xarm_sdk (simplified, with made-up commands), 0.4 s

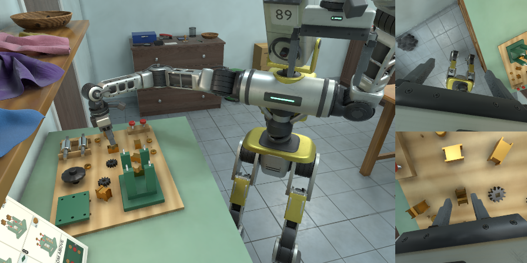R 254 -616 894, -12 12 -99, 70 71 0, 43. L 392 94 1305, 0 0 -100, 0 -100 0, 110. Base. Camera 969 80 1486, -78 -35 -51, -40 91 0
right.set_servo_cartesian([254.1, -616.2, 894.1, -179.9, -9.5, 135.2])
right.set_gripper_position(329)
left.set_servo_cartesian([392.1, 94.4, 1304.9, 180.0, -0.1, 0.0])
left.set_gripper_position(850)
base.move(0.0, 0.0, 0.0)

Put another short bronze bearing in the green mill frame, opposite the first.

right.set_servo_cartesian([253.4, -614.8, 886.0, -179.8, -9.5, 135.1])
left.set_servo_cartesian([392.1, 94.5, 1305.0, 180.0, -0.1, 0.0])
